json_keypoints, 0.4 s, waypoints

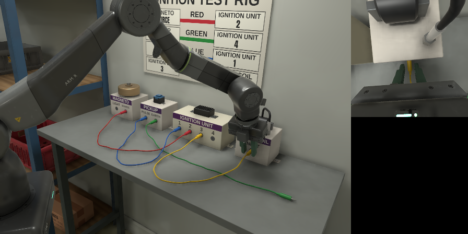R 779 79 50, 27 20 -94, 60 -80 0, 24. Camera 312 -665 496, 26 89 -37, 96 -27 2
{"arm": {"points": [745.9, 54.9, 163.2, 765.3, 96.9, 50.3, 791.9, 61.5, 50.4]}}

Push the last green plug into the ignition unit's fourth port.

{"arm": {"points": [730.0, 30.9, 189.7, 763.7, 65.4, 77.6, 778.0, 23.5, 77.7]}}
